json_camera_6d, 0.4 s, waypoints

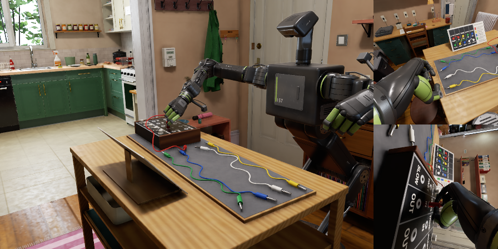R -91 4 1347, -68 73 7, 5 14 -99, 2, tips 13 34 106, 19 57 108, 7 45 63, -10 43 56, -22 42 51. L 386 17 813, -26 72 64, 85 -14 51, 12, tips 17 -28 106, 17 -67 108, 7 -44 74, -10 -40 66, -22 -39 59. Base. Camera 450, -3 -96 -27
{"right": {"position": [-0.091, 0.004, 1.347], "rotation": [0.732, 0.668, 0.133, 0.052, 0.141, -0.989], "gripper": 0.002, "thumb": [0.013, 0.034, 0.106], "index": [0.019, 0.057, 0.108], "middle": [0.007, 0.045, 0.063], "ring": [-0.010, 0.043, 0.056], "little": [-0.022, 0.042, 0.051]}, "left": {"position": [0.386, 0.017, 0.813], "rotation": [-0.454, -0.677, 0.579, 0.852, -0.139, 0.505], "gripper": 0.012, "thumb": [0.017, -0.028, 0.106], "index": [0.017, -0.067, 0.108], "middle": [0.007, -0.044, 0.074], "ring": [-0.010, -0.040, 0.066], "little": [-0.022, -0.039, 0.059]}, "base": [0.000, 0.000, 0.000]}

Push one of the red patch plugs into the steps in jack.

{"right": {"position": [-0.092, 0.011, 1.349], "rotation": [0.734, 0.665, 0.134, 0.049, 0.145, -0.988], "gripper": 0.000, "thumb": [0.020, 0.053, 0.096], "index": [0.022, 0.039, 0.096], "middle": [0.007, 0.044, 0.064], "ring": [-0.011, 0.042, 0.056], "little": [-0.021, 0.042, 0.051]}, "left": {"position": [0.387, 0.017, 0.813], "rotation": [-0.455, -0.677, 0.578, 0.852, -0.141, 0.504], "gripper": 0.012, "thumb": [0.017, -0.028, 0.106], "index": [0.018, -0.066, 0.107], "middle": [0.006, -0.044, 0.073], "ring": [-0.010, -0.040, 0.066], "little": [-0.021, -0.039, 0.058]}, "base": [0.000, -0.001, -0.001]}
